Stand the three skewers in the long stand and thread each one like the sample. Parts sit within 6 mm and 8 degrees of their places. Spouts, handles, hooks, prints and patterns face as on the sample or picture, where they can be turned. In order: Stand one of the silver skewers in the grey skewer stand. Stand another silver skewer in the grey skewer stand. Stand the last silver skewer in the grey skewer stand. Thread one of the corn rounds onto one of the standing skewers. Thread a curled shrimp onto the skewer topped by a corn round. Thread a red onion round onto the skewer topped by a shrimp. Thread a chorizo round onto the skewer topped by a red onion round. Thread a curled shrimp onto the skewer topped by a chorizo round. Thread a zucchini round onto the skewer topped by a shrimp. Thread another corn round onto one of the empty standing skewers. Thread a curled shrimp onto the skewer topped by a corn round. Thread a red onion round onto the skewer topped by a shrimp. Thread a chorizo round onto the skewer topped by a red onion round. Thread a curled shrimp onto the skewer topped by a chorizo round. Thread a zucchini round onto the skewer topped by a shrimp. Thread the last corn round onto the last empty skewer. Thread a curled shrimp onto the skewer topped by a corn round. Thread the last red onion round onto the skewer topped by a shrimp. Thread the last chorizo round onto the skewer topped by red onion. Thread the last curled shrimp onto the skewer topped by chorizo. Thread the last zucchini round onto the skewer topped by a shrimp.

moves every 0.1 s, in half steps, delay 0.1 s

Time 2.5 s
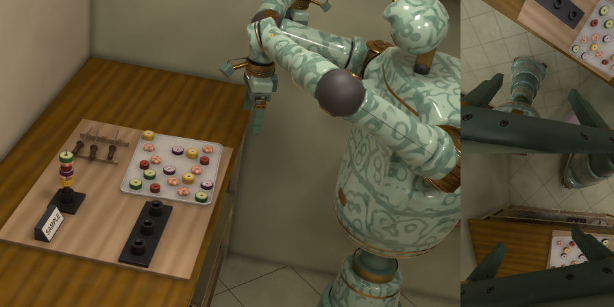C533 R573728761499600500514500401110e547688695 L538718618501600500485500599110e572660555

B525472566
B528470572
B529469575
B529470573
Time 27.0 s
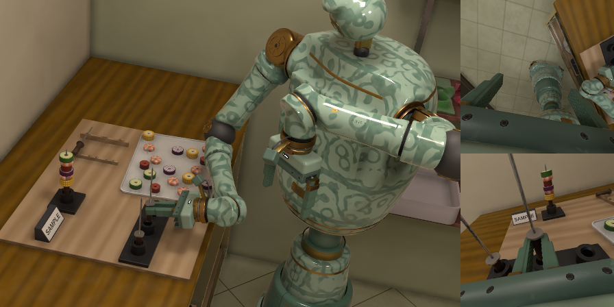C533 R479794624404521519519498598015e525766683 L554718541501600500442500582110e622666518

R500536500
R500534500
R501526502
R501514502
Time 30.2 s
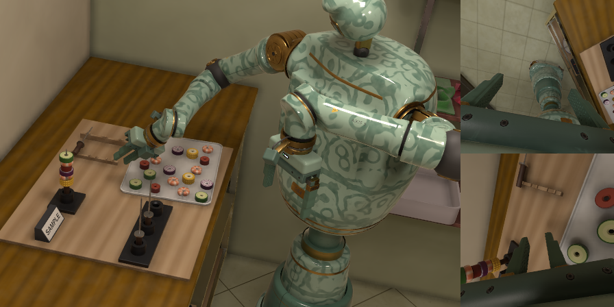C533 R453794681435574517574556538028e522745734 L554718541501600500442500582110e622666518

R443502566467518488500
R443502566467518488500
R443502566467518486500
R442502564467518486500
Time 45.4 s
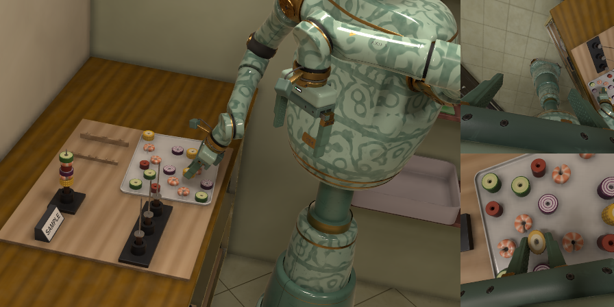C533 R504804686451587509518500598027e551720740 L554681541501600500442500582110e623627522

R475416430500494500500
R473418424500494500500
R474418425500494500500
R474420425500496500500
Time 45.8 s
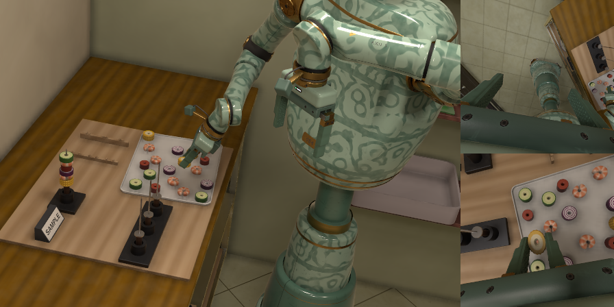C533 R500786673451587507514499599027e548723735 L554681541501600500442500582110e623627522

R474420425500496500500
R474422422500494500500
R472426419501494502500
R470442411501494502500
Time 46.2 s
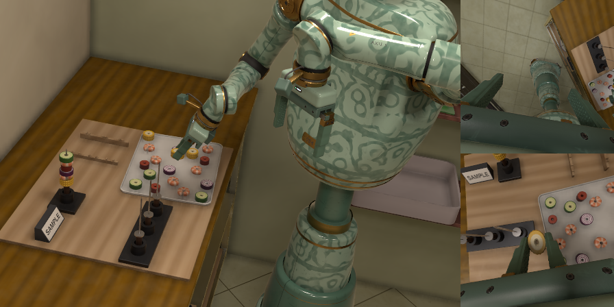C533 R494770657451587506510499599027e545731721 L554681541501600500442500582110e623627522

R466460403500494500500
R465480396498494501500
R464496394498494501500
R464508394
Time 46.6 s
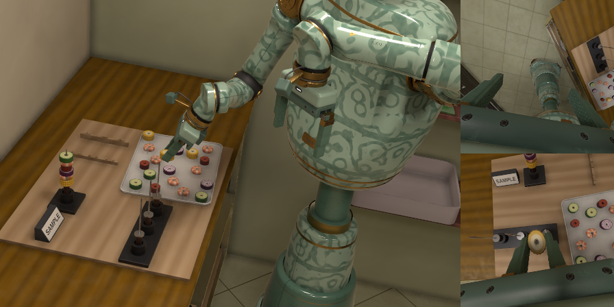C533 R487761636451587504506499600027e540735698 L554681541501600500442500582110e623627522

R465512396498494501500
R467514395498494501500
R469514401497494500500
R474510422
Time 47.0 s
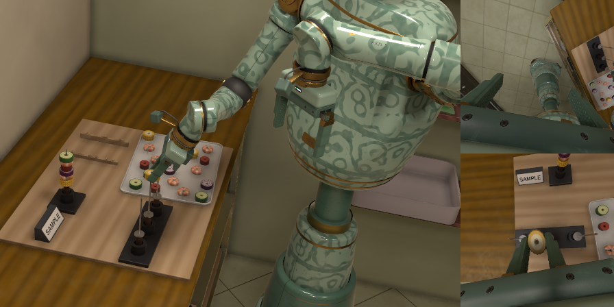C533 R479763614450587503503498600027e531731679 L554681541501600500442500582110e623627522

R482508450
R491504476498498501500
R498502494
hold
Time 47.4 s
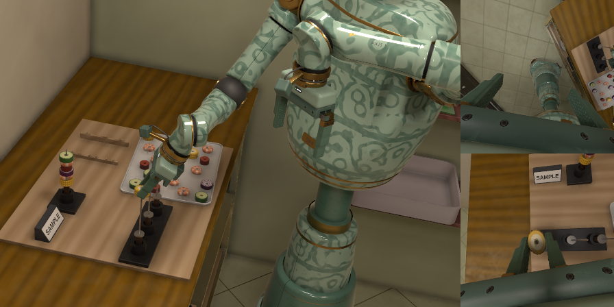C533 R475765602450587501501499600027e527726668 L554681541501600500442500582110e623627522

hold
hold
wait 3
R501500502
hold
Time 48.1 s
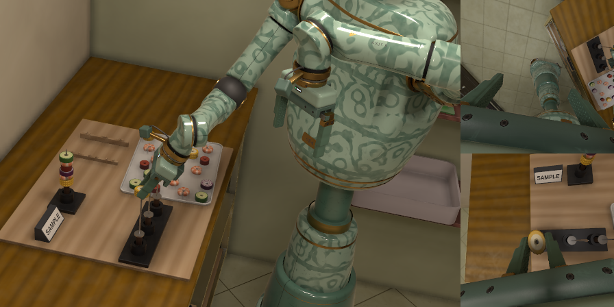C533 R475765602450587501501499600027e527726669 L554681541501600500442500582110e623627522

R501500502
hold
R500504503
R500512503
R500522503
R498526501
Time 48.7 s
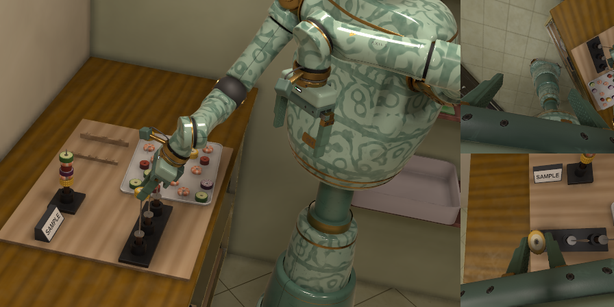C533 R475767602450587501501499600027e527726669 L554681541501600500442500582110e623627522

R500536500
R503556500
R503580503
R500592503
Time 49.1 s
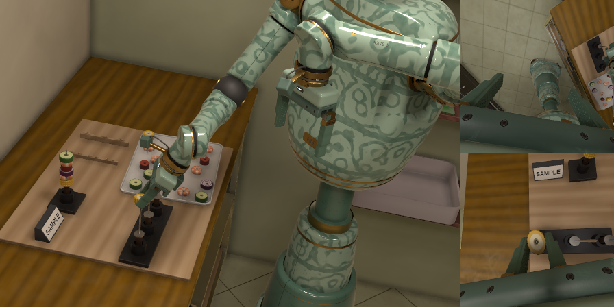C533 R475774602449586501501500600026e527726669 L554681541501600500442500582110e623627522

R500590503
R503590503
R503582503502500496492
R498560501500500497492
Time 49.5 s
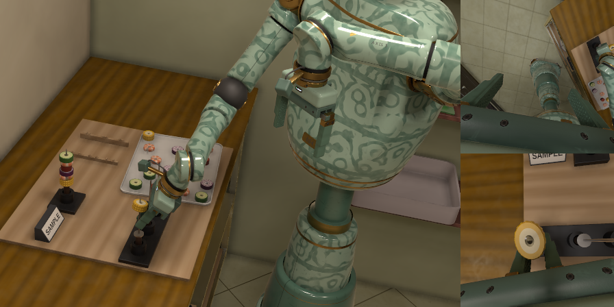C533 R475792603450586502501499600020e527726667 L554681541501600500442500582110e623627522

R502532499
R503514503499500498496
R498498501500500500500
R496498498500500500497
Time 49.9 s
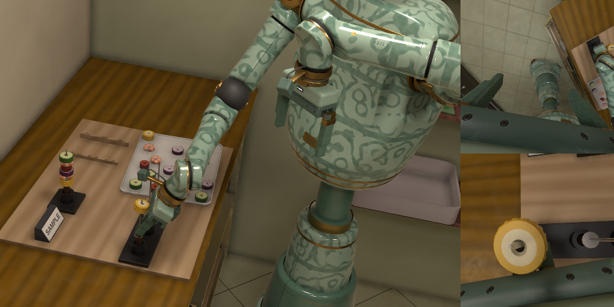C533 R475796603450587501501499600006e528725665 L554681541501600500442500582110e623627522

R496500498
hold
hold
R500500500500500500540
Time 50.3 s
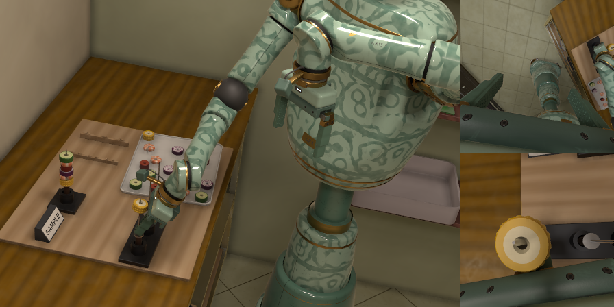C533 R475796603450587502501499600003e528725665 L554681541501600500442500582110e623627522

R500500500500500500540
R500500500500500500540
R500500500500500500513
R500498500
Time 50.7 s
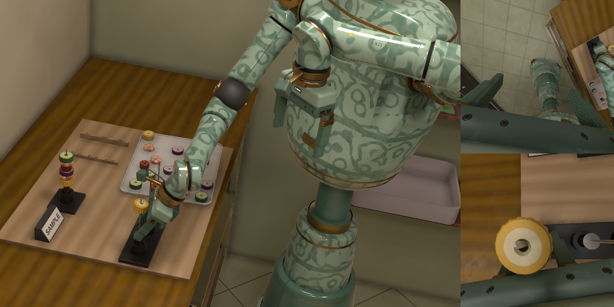C533 R475797603450587502501499600048e528725665 L554681541501600500442500582110e623627522

hold
R501494502
R503480500
R504460502
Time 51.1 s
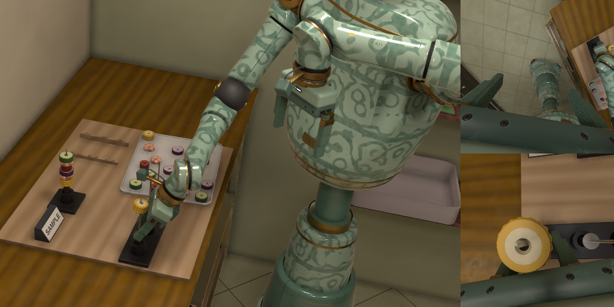C533 R475796602450587502501499600048e528725665 L554681541501600500442500582110e623627522

R501438502
R497424503
R493416501
R493420501500500500500
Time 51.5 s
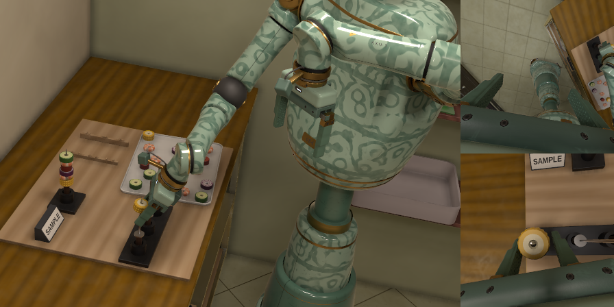C533 R475782603450587501501499600048e527726668 L554681541501600500442500582110e623627522

R494436499
R494456499
R497478500
hold
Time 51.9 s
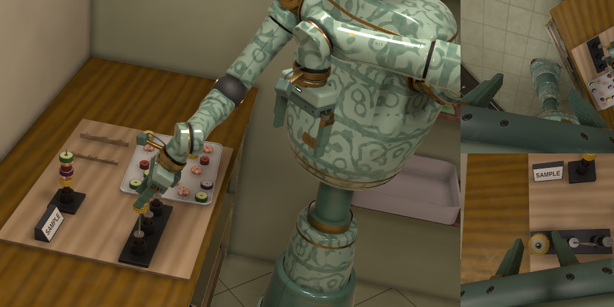C533 R473770602450587501501499600048e526726669 L554681541501600500442500582110e623627522

hold
hold
hold
R500498500500500500492
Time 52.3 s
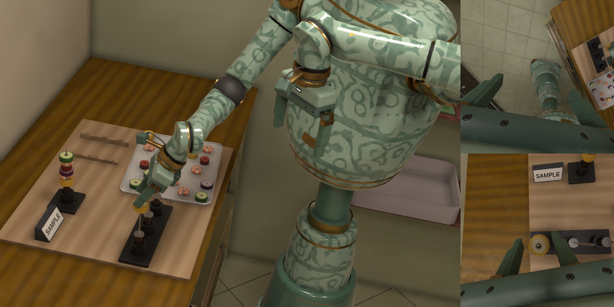C533 R473770602450587501501499600048e526726669 L554681541501600500442500582110e623627522

hold
R501500502500500500492
R501500502
R501500502500500500492
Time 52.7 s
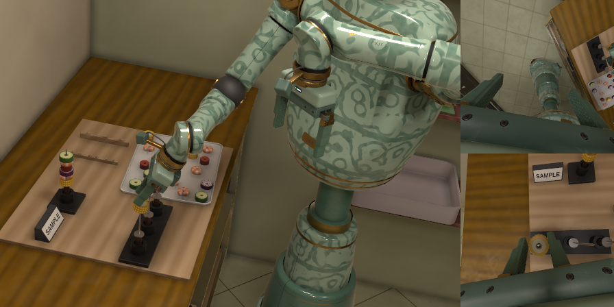C533 R473770603450587501501499600034e526726669 L554681541501600500442500582110e623627522

R500498500
R500498500500500500492
hold
R501500502500500500496
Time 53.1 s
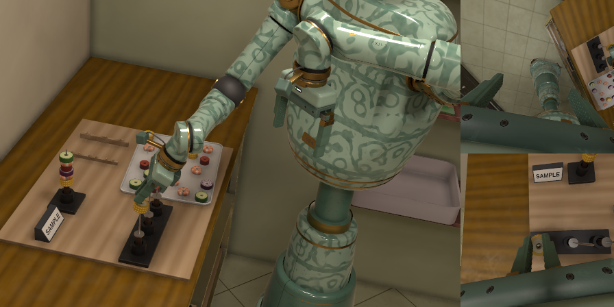C533 R473770602450587501501499600018e526726669 L554681541501600500442500582110e623627522

hold
R500502500
R500510500
R500520500
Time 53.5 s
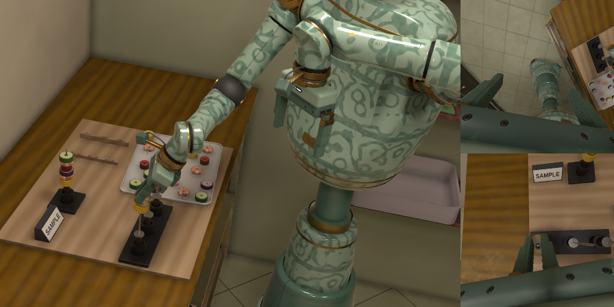C533 R473770602450587501501499600014e526726669 L554681541501600500442500582110e623627522

R501534502
R503548500
R503564503500500497500
R500568503
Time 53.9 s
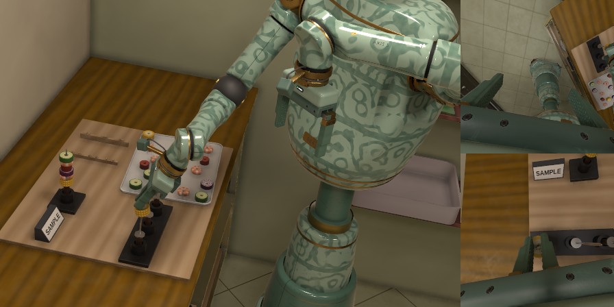C533 R474775602449586501501500600014e526726669 L554681541501600500442500582110e623627522

R501572504
R502570506
R502564506
R502558506
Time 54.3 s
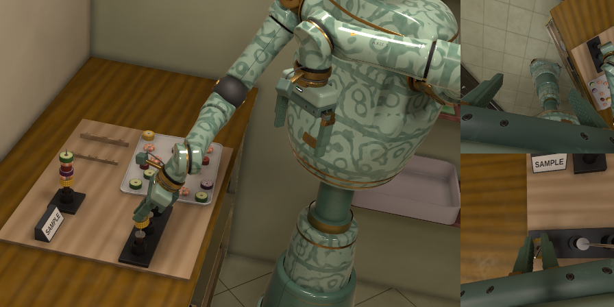C533 R473785602449586501501500600014e526725667 L554681541501600500442500582110e623627522

R507554505
R508548504
R511538504
R512532505501500494497
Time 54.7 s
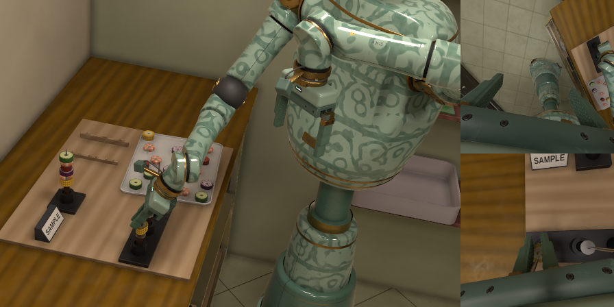C533 R472790602448585501501500600014e526725666 L554681541501600500442500582110e623627522

hold
hold
hold
R514532504501500492496
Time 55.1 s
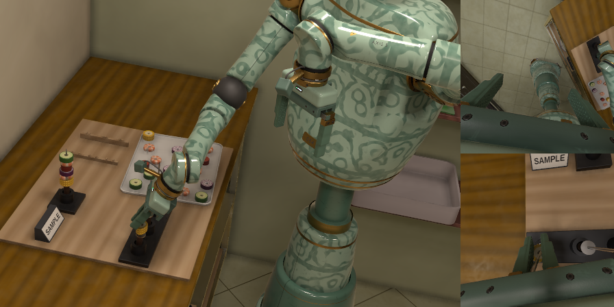C533 R472790602447585501501500600014e526725666 L554681541501600500442500582110e623627522

R514532504501500492509
hold
hold
hold
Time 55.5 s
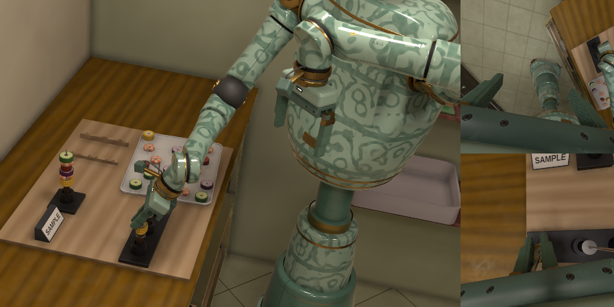C533 R472790602448585500501500600013e526725666 L554681541501600500442500582110e623627522

hold
R499500498500500500500
hold
R499502498
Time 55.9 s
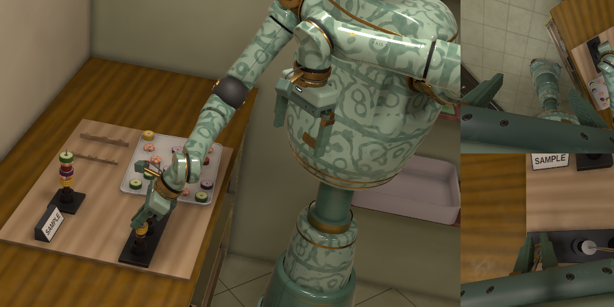C533 R472790602447585500501501600013e526725666 L554681541501600500442500582110e623627522

hold
hold
R507492502500500497534
R511480501
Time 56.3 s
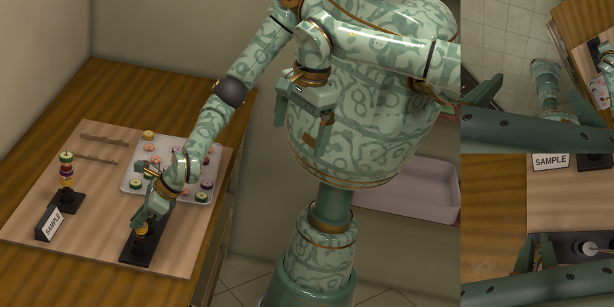C533 R471790602447585500501500600013e526725666 L554681541501600500442500582110e623627522

R518474503501500494500
R522478508502500490500
R516486507
hold
